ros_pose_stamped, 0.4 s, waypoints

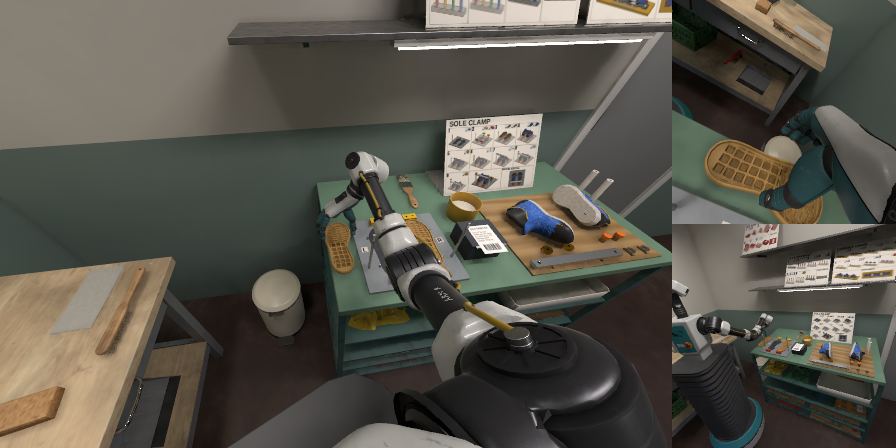R 519 -316 93, -16 6 -98, 37 93 0, 78, tips 15 0 125, 21 94 125, 4 93 125, -12 94 122, -28 95 107. Base. Head -30 45. Camera 66 -46 671, 61 -35 -71, -50 -87 0
pose: {position: {x: 0.5191, y: -0.3160, z: 0.0930}, orientation: {x: -0.186, y: -0.979, z: -0.016, w: 0.086}}
gripper: {position: 0.0782}
thumb: {thumb_x: 0.0152, thumb_y: 0.0002, thumb_z: 0.1245}
index: {index_x: 0.0214, index_y: 0.0936, index_z: 0.1255}
middle: {middle_x: 0.0044, middle_y: 0.0932, middle_z: 0.1253}
ring: {ring_x: -0.0121, ring_y: 0.0936, ring_z: 0.1219}
little: {little_x: -0.0280, little_y: 0.0945, little_z: 0.1073}
base: {forward: 0.0000, left: 0.0000, turn_left: 0.000}
head: {pan: -0.524, tilt: 0.785}

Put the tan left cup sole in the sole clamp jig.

pose: {position: {x: 0.5186, y: -0.3178, z: 0.0176}, orientation: {x: -0.187, y: -0.979, z: -0.016, w: 0.086}}
gripper: {position: 0.0816}
thumb: {thumb_x: 0.0152, thumb_y: -0.0018, thumb_z: 0.1245}
index: {index_x: 0.0214, index_y: 0.0943, index_z: 0.1255}
middle: {middle_x: 0.0044, middle_y: 0.0952, middle_z: 0.1253}
ring: {ring_x: -0.0121, ring_y: 0.0956, ring_z: 0.1219}
little: {little_x: -0.0280, little_y: 0.0965, little_z: 0.1063}
head: {pan: -0.522, tilt: 0.784}
